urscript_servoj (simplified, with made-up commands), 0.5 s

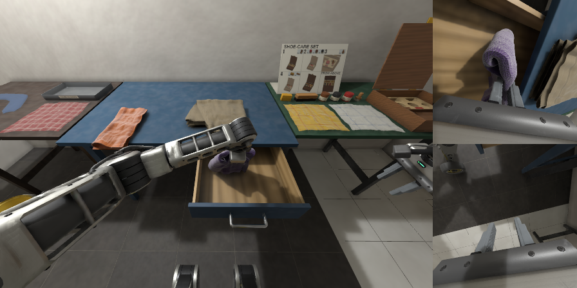R joints 93 97 -103 102 -93 76 -84, 338 -512 862, 9 0 -100, 100 0 9, 40. L joints 58 -1 -73 78 -148 90 159, 495 -69 810, 40 0 -92, 92 -1 40, 11. Torso joints 370. Base. Head 0 45. Camera 121 0 1245, 71 0 -71, 0 -100 0
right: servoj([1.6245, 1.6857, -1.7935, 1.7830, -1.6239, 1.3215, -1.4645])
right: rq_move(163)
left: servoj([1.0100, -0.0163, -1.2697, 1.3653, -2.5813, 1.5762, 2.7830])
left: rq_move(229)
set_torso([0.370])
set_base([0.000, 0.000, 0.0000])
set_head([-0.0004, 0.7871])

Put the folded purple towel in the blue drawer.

left: servoj([0.9362, -0.0105, -1.3226, 1.4263, -2.6359, 1.5762, 2.8558])
left: rq_move(243)
set_base([0.000, 0.000, -0.0002])
set_head([0.0004, 0.7857])
